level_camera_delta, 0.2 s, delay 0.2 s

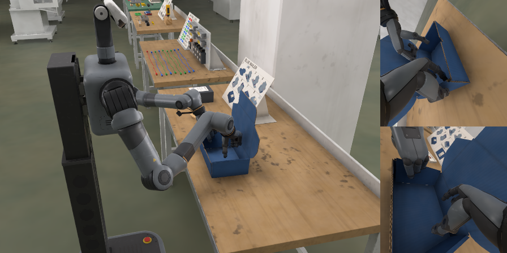R 171 823 1337, 2 100 3, 55 -3 83, 48, tips 18 5 125, 28 94 125, 6 44 75, -13 40 67. L 86 850 1492, 27 93 25, -46 -10 88, 5, tips 16 -33 122, 25 -65 124, 6 -45 64, -14 -43 57. Base. Camera 907, 0 46 89, 100 1 0

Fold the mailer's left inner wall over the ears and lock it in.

R501472519501473500512t499490499i501505499m500500500r500500500 L501501500500500500495t504485495i499517493m500500500r500500500 B500500500
